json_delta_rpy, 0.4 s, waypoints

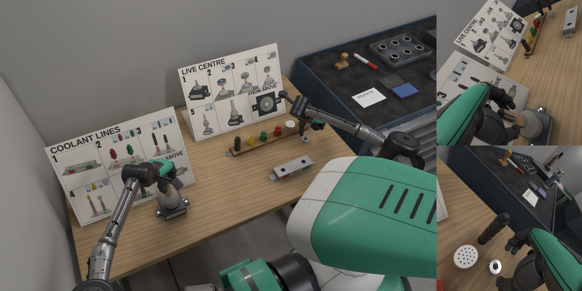R 563 -344 927, -1 0 -100, 18 -98 0, 49, tips 15 15 125, 24 78 125, 6 79 125, -10 41 66, -21 39 60. L 499 252 1015, 0 2 -100, -75 67 2, 27, tips 15 -26 124, 24 -68 126, 6 -68 125, -10 -41 65, -21 -40 59. Base. Camera -101 337 1932, 57 -25 -78, -42 -91 -1

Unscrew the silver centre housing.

{"right": {"position": {"x": 0.3, "y": 0.0, "z": -0.3}, "thumb": {"thumb_x": 0.5, "thumb_y": 0.4, "thumb_z": -0.3}, "index": {"index_x": 0.1, "index_y": 0.0, "index_z": 0.1}, "middle": {"middle_x": 0.0, "middle_y": -0.4, "middle_z": 0.2}, "ring": {"ring_x": -0.1, "ring_y": 0.3, "ring_z": 0.1}, "little": {"little_x": 1.0, "little_y": 0.0, "little_z": 0.0}}, "left": {"position": {"x": 0.2, "y": 0.1, "z": -0.6}, "rotation": {"roll": -0.9, "pitch": 0.7, "yaw": -46.7}, "thumb": {"thumb_x": 0.3, "thumb_y": -0.4, "thumb_z": 0.0}, "index": {"index_x": 0.0, "index_y": -0.1, "index_z": 0.0}, "middle": {"middle_x": 0.0, "middle_y": 0.1, "middle_z": 0.0}, "ring": {"ring_x": 0.0, "ring_y": 0.9, "ring_z": 0.5}, "little": {"little_x": 0.0, "little_y": 1.0, "little_z": 0.7}}}
